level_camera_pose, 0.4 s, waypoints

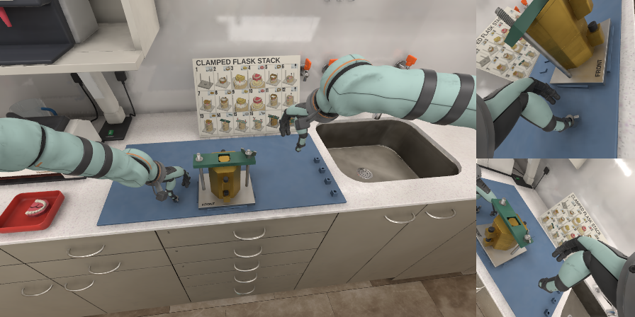R 129 335 413, 0 100 0, -36 0 93, 47, tips 13 9 104, 18 69 105, 3 69 105. L -175 548 427, 0 100 0, -53 0 -85, 40, tips 13 -13 105, 18 -66 106, 3 -66 106. Camera 581, 1 69 72, 100 -1 0
R532584353500600500464500593047t500500500i500500500m500500500 L456637357500600500447500415040t500500500i500500500m500500500

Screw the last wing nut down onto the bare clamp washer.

L455633355500600500447500415041t500499500
